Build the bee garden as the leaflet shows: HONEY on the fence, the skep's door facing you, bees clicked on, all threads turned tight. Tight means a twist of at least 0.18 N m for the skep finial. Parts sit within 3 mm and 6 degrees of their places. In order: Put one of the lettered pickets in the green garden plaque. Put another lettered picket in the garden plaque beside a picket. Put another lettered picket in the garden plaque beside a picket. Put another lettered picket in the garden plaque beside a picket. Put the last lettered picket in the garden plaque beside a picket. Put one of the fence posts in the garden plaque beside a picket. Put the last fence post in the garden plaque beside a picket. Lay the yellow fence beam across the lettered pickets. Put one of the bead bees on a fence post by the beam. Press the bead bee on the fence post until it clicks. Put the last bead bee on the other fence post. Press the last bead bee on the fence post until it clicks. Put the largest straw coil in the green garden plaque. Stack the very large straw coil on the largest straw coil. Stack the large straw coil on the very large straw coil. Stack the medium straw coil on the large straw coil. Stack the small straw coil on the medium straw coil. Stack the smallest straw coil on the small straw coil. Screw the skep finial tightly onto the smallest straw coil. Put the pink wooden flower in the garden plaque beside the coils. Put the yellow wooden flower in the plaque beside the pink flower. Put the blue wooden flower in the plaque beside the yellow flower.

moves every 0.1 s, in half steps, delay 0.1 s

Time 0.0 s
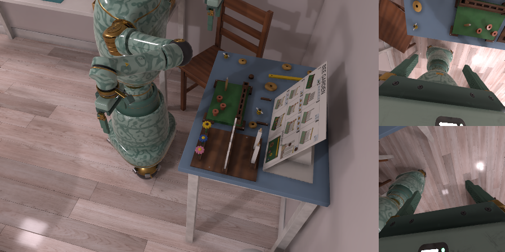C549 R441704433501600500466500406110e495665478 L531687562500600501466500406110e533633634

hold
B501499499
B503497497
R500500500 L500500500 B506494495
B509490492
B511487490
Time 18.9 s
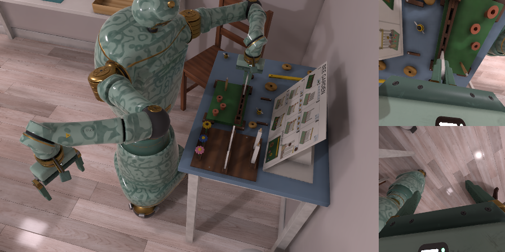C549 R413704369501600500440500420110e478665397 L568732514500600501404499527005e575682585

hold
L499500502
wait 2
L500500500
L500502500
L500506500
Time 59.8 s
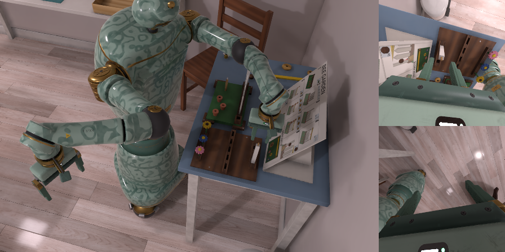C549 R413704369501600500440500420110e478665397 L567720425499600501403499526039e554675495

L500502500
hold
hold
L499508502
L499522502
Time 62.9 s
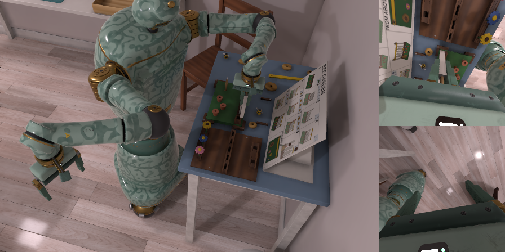C549 R413704369501600500440500420110e478665397 L559721473501600500403501526013e580673540

L495538525
L497526510
L498512503
hold
hold
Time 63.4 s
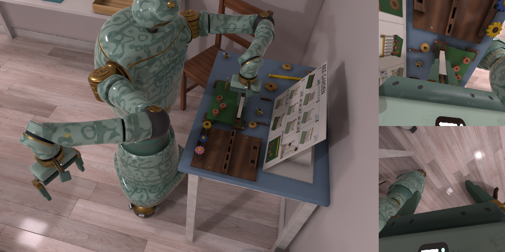C549 R413704369501600500440500420110e478665397 L558728478500600501403500526013e581678546

hold
L499500502
L499504502
L500508500
L500510500
L499510502
L499508502
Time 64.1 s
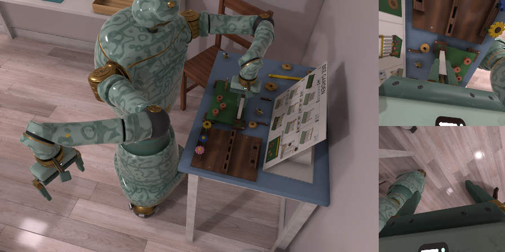C549 R413704369501600500440500420110e478665397 L558730478500600501403500526013e581679546

L499508502
L499510502
L500510500
L500510500
L500510500
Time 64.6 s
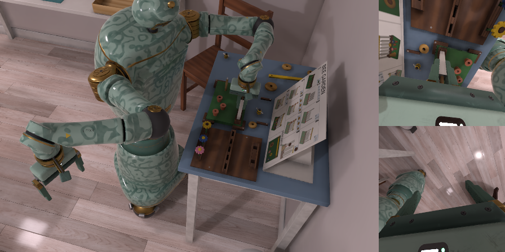C549 R413704369501600500440500420110e478665397 L558733478500600501403500526013e581681546

L499510502
L499510502
L500508500
L500508500
L499510502
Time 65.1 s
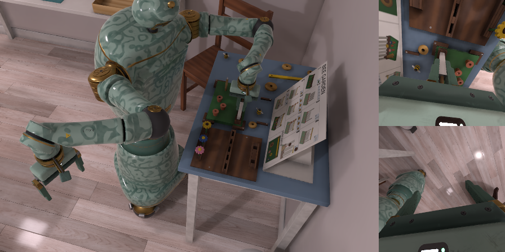C549 R413704369501600500440500420110e478665397 L558736478500600501403499526013e581683546

hold
hold
L500502500500500500517
hold
hold
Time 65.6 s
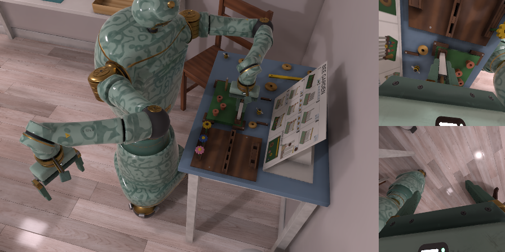C549 R413704369501600500440500420110e478665397 L558737478500600501403500526029e581684546

hold
L497494501
L497482501
L499464502
L501436503
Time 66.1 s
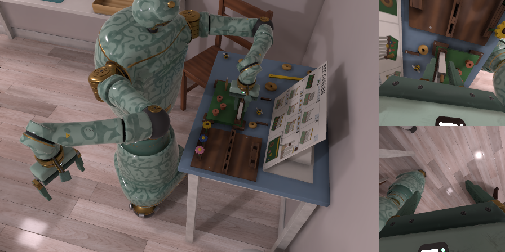C549 R413704369501600500440500420110e478665397 L558735478500600501403500526030e581683546

L506414506500502500500
L520420518500510500500
L539440533500518500505
L563472552500528500500
L580496566500536500505
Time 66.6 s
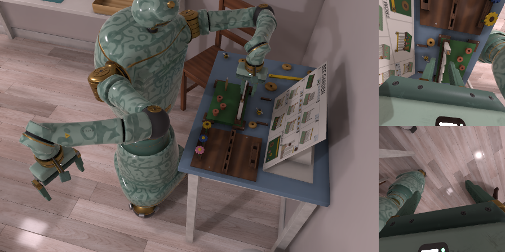C549 R413704369501600500440500420110e478665397 L565716483500600500407500536035e581671551

L589510573502540501500
L590512576501542498503
L592514577501542498500e491542564
L590514576501542498503
L591514574501542498500
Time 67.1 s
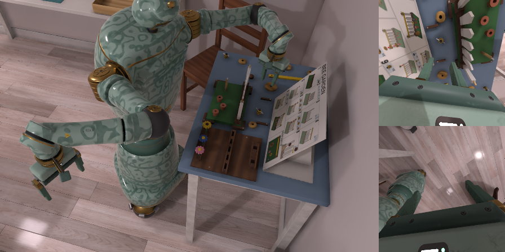C549 R413704369501600500440500420110e478665397 L589719504499600500428499569043e580680571

L592514577501542498500
L592514577501540498500
L592514577501540498500
L593514575501542498500
L593516575501542498500
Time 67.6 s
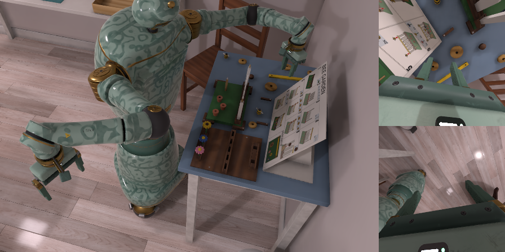C549 R413704369501600500440500420110e478665397 L615722524499600500461500592043e577687582

L592518577499542497500
L589518573500540496500
L578516565502536497500
L566514553502530497500
L553514544501524498500
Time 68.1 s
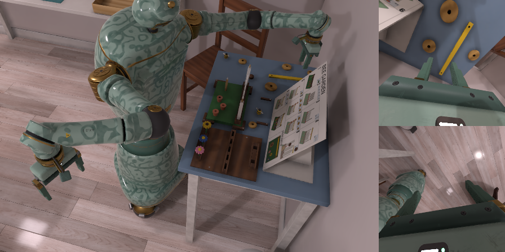C549 R413704369501600500440500420110e478665397 L638727544499600499497501600043e577692578

L542514535501520498500
L537520528500516496500
L532530525502514497500
L523542520501510498500
L516546512501506498500
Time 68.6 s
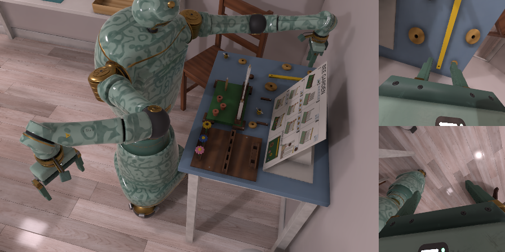C549 R413704369501600500440500420110e478665397 L649733552499600499514501599043e580692569

L510538506
L504526500
L500514500
hold
hold
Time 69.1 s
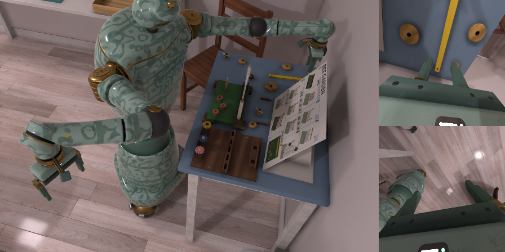C549 R413704369501600500440500420110e478665397 L651741554500600500516500599043e580694567

hold
L487510502
L472522505
L449540508
L435556509498502499500
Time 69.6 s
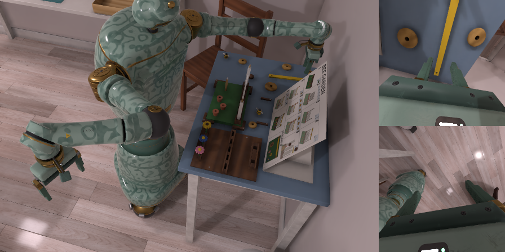C549 R413704369501600500440500420110e478665397 L647744554501600500516500599043e578698572

L450560506
L479556500499500502500
L497542498
L500524500499500502484
L497510501
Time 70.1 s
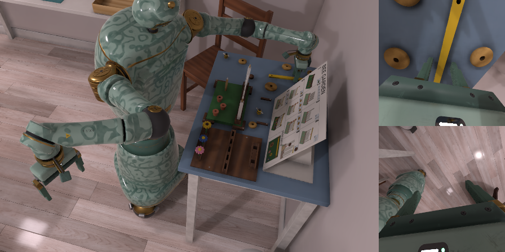C549 R413704369501600500440500420110e478665397 L639758555500600500516500599043e572705585

L497504501500500500462
hold
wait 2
L500498500
L498486499
L495466497500498500500
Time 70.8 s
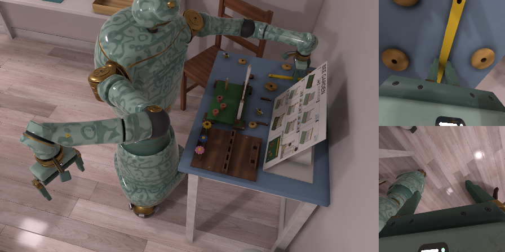C549 R413704369501600500440500420110e478666397 L638759555500600500516500599017e572706584

L479442488500488500500
L461426476500478500500
L442424460500468500500
L426434449499458502500
L417438444498452503500
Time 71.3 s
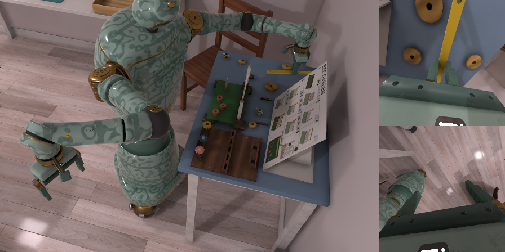C549 R413704369501600499440500420110e478665397 L630744549502600500500500600017e571700590

L415440443498452503500
L415440443500452504500
L413442442500450504500
L413444442501450503500
L413446442499450502500
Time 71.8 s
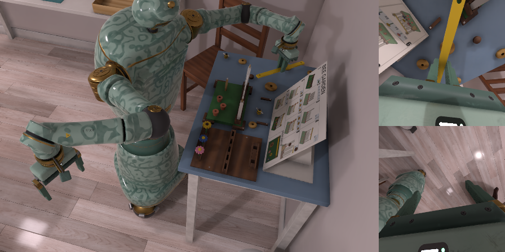C549 R413704369501600499440500420110e478666397 L607728534501600500455500590017e571691593

L410452440499450502500
L406458438501448503500
L407460436501448503500
L409462437499448502500
L417472444499452502500
